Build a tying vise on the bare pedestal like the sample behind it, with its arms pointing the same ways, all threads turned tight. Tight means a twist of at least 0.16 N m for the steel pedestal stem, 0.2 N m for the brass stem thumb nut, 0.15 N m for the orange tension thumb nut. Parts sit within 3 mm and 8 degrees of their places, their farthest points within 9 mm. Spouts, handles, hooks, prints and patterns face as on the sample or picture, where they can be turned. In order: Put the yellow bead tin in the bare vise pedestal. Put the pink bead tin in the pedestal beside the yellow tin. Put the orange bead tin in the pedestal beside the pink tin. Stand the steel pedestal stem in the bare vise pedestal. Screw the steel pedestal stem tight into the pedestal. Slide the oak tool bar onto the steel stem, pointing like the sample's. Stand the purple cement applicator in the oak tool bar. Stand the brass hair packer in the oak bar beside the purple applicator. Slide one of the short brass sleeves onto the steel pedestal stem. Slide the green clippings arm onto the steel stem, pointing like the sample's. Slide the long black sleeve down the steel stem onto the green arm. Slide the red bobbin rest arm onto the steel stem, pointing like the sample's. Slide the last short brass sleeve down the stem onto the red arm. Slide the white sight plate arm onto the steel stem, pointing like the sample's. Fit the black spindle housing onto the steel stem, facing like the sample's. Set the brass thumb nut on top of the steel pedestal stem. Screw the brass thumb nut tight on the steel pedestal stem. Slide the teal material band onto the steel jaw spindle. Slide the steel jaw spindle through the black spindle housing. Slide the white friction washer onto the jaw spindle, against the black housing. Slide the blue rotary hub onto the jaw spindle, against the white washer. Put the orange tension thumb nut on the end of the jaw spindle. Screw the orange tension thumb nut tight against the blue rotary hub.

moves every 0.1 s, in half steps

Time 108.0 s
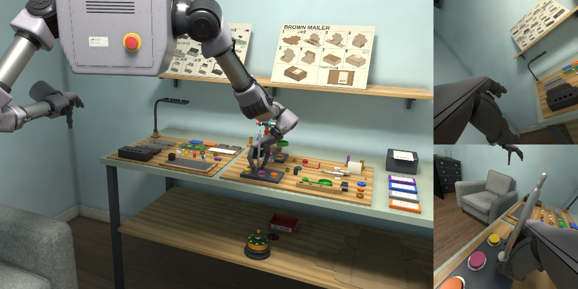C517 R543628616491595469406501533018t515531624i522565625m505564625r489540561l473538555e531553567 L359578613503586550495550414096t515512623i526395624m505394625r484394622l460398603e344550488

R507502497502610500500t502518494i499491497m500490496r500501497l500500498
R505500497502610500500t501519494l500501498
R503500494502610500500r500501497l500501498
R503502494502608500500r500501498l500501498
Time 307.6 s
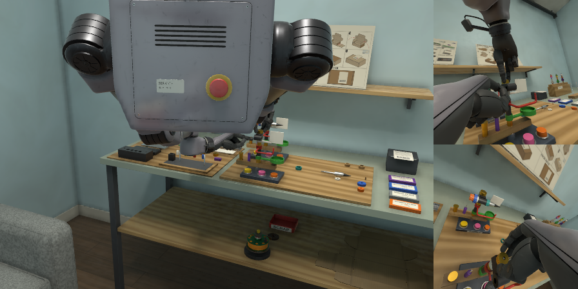C517 R543589616500600499582500557021t513527624i522564625m505563625r488542556l472540551e523547522 L526608602581558508460564435000t532422595i526394624m505460564r489463559l473464554e456562514

R496498501500422502500t500499500i500501500m500501500
R498500500500408500500i500502500m500501500
R500500498500400500500t500497500i500504500m500503499
R502500498500398500500i500502500
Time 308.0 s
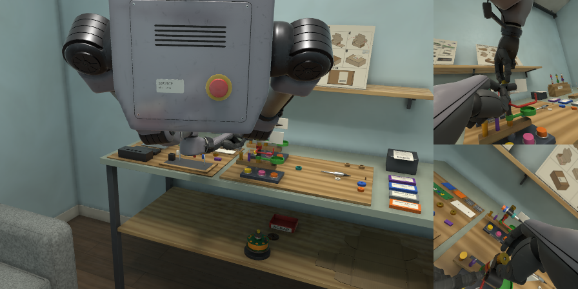C517 R542589616500600499530501595025t513526624i522567625m505566625r488542556l472540551e527557515 L526608602581558508460564435000t532422595i526394624m505460564r489463559l473464554e456562514

R502498498500398500500i500501500
R502500498500398502500t501499500i500501500m500502500r500499504l500499503
R502500498500398502500r500499505l501498505
R502500500500396502500i500502500m500502500r500499505l501498506
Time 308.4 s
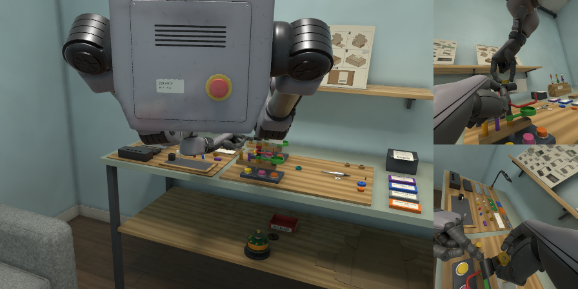C517 R543589616501600500459501591028t514524624i522568625m505568625r488541560l473538555e539558517 L526608602581558508460564435000t532422595i526394624m505460564r489463559l473464554e456562514

R502498500500398502500m500501501r500499505l500499505
R502498500498402502500i500501501r500499504
R502498500498418502500r500499503l500500502
R502498500498440502500
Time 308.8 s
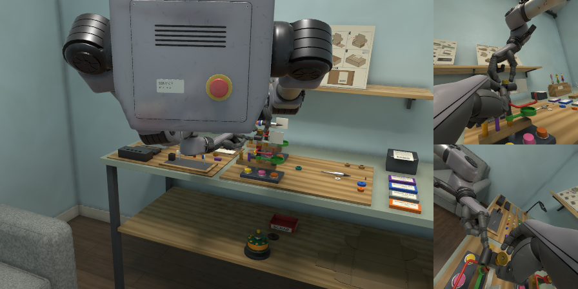C517 R543589616501600500413501549030t514524624i522569626m505569626r489540565l473538559e548542528 L526608602581558508460564435000t532422595i526394624m505460564r489463559l473464554e456562514

R501500496500464502500r500500501
R503498496
hold
R500500500498500500500
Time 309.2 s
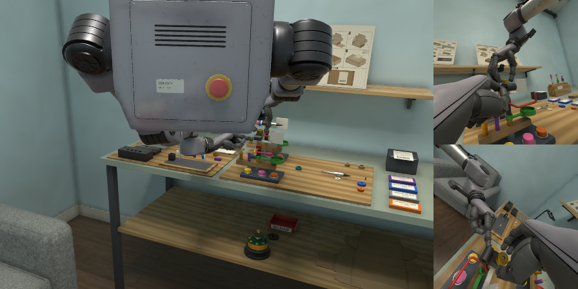C517 R543589616500600500408500540030t514524624i522569626m505569626r489540566l473538559e550532532 L526608602581558508460564435000t532422595i526394624m505460564r489463559l473464554e456562514

hold
hold
R500502500t501501501i500497500m500498500
R500504500t501504501i499494500m500495500
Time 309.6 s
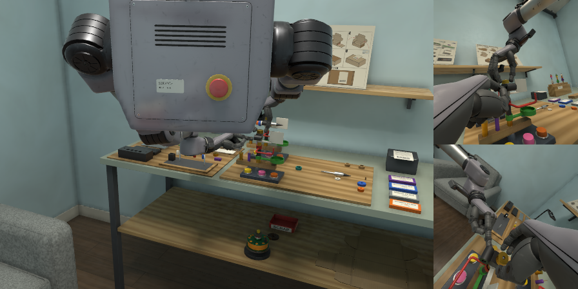C517 R543589616500600499408501539028t515525625i522568626m505568626r489540566l473538559e550531532 L526608602581558508460564435000t532422595i526394624m505460564r489463559l473464554e456562514

Rt500505500i499494500m500494500
Rt500507500i499493500m500494500
Rt500506500i500498500m500494500
Rt500501499m500497499
Rt500506498i500495498
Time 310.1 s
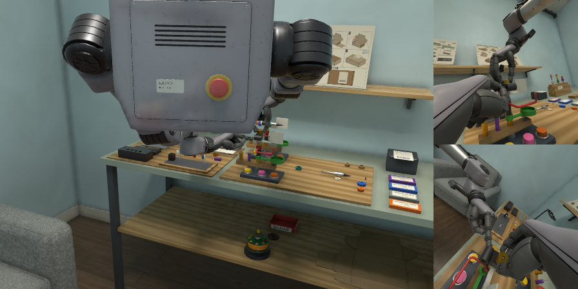C517 R543589616500600499408501539020t515528625i522564626m505562626r489540566l473538559e550530532 L526608602581558508460564435000t532422595i526394624m505460564r489463559l473464554e456562514

R500500500500502500500t501511497i499492498m500496498r500500497l500500498
R502500500500520500500
R500500500500538500500i499494498r500500497l500500497
R500500500502554500500i499493498m500496498r500500497
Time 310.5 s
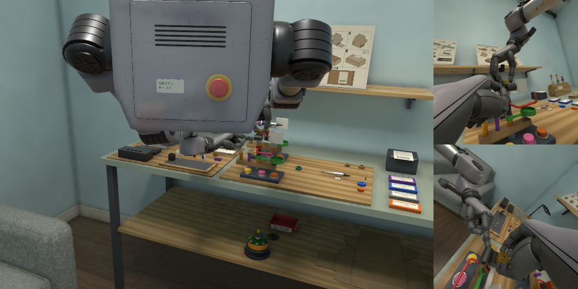C517 R543589616500600499414501551018t515529625i522563626m505562626r489540563l473538557e549540528 L526608602581558508460564435000t532422595i526394624m505460564r489463559l473464554e456562514

R500500500500576498500t501511497l500500498
R498500500500594498500t502511497r500500497l500500498
R498500500500602500500t502512497i499492498m500495498r500501497l500500498
R498500502500604500500t502513497l500501498
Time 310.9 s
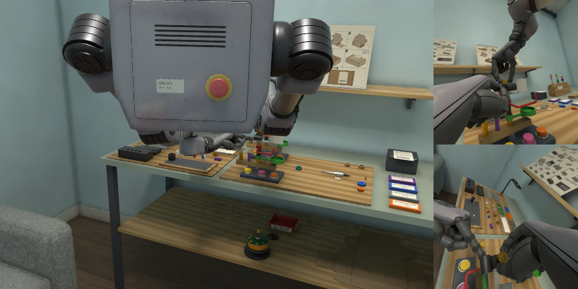C517 R543589616500600499460501592018t514529625i522563626m505562625r489541559l473538555e541557518 L526608602581558508460564435000t532422595i526394624m505460564r489463559l473464554e456562514

R498500502500602498500r500501498l500501498
R498500502500600498500r500501498l500501498
R498500502500600498500t503513496l500501498
R497500504500600498500
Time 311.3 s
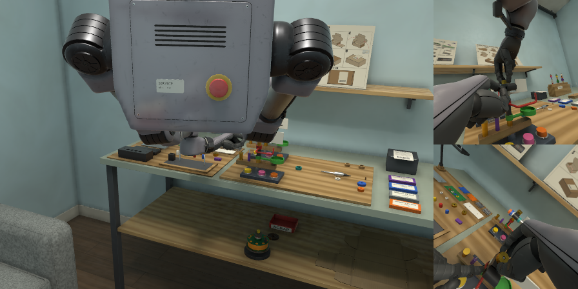C517 R543589616499600499532501595018t514529625i522562626m505562625r488542557l473539552e528559515 L526608602581558508460564435000t532422595i526394624m505460564r489463559l473464554e456562514

R497500504498602498500
R497500504498594498500
R497500504498576498500
R498500502500554498500
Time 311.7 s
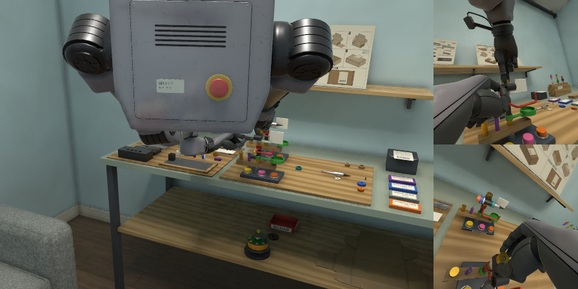C517 R543589616500600500583501556018t513529624i522562626m505562625r488542556l472539551e524548521 L526608602581558508460564435000t532422595i526394624m505460564r489463559l473464554e456562514

R498500502500528498500
hold
hold
R498498502t504511497i499494498r500501499l500501499
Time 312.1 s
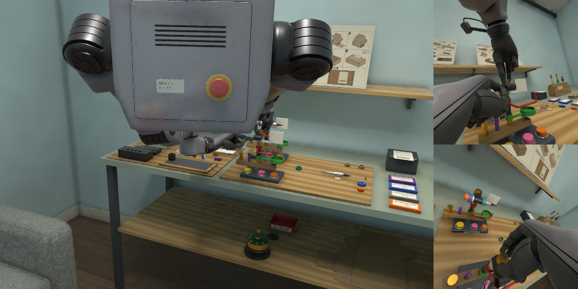C517 R543589616501600500589499545018t513529624i522562626m505562625r488542556l472539551e523545523 L526608602581558508460564435000t532422595i526394624m505460564r489463559l473464554e456562514

R498496502498494502500t502505499i500497499m500498499l500501500
R498498502498472502500t499500500i500501500m500501500r500499500l500499500
R498498502498446500500t500499500r500499501l500499501
R498498500500422500500t500499500m500501500
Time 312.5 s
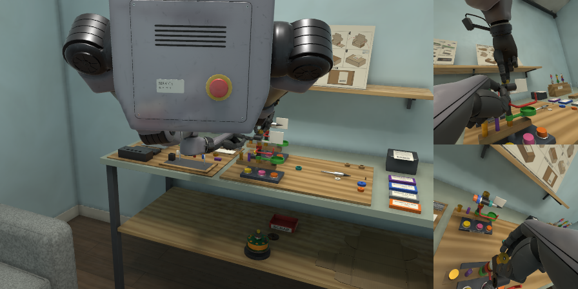C517 R543589616500600499579500561021t513527625i522563626m505564626r488542556l472539551e524550520 L526608602581558508460564435000t532422595i526394624m505460564r489463559l473464554e456562514

R498500498500406502500i500501500
R500500498500398502500t500498500i500502500m500502500
R502500498500396500500t500495500i501507500m500506500r500499502l500500501
R502498500500398500500t501496500r500499505l500499504
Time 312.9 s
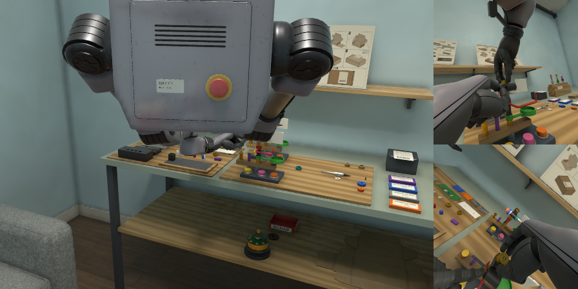C517 R542589616500600499521501598026t514525625i522566626m505566626r488542557l473539552e529559515 L526608602581558508460564435000t532422595i526394624m505460564r489463559l473464554e456562514

R500500500500400500500t501499500m500503500r500499505l500499505
R502498500500396502500i500501500r500499506l500499505
R502500498498398502500i500499499l500499504
R502498498498396502500r500500503
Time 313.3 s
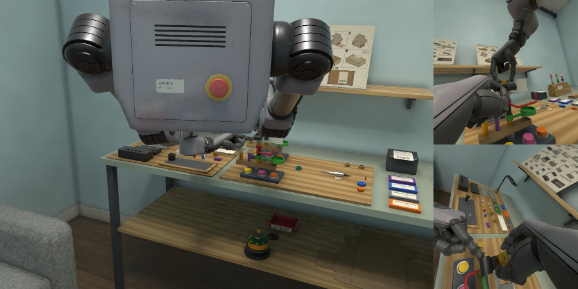C517 R543589616501600499450501587031t514524625i522570626m505570626r489540564l473538558e542555519 L526608602581558508460564435000t532422595i526394624m505460564r489463559l473464554e456562514

R502498500500402502500r500500502
R504498501499420504500
R504498499498438502500
R501500496498466502500
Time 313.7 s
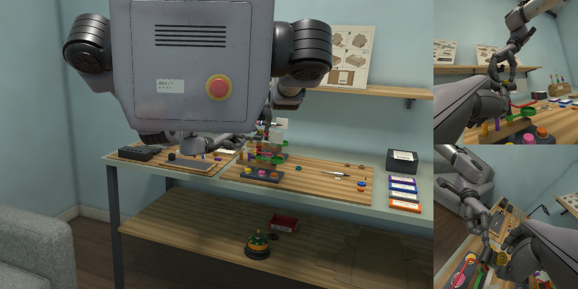C517 R543589616500600500410501544030t514524625i522569625m505570626r489540566l473537559e550536530 L526608602581558508460564435000t532422595i526394624m505460564r489463559l473464554e456562514

hold
R500502498500498500500
hold
hold
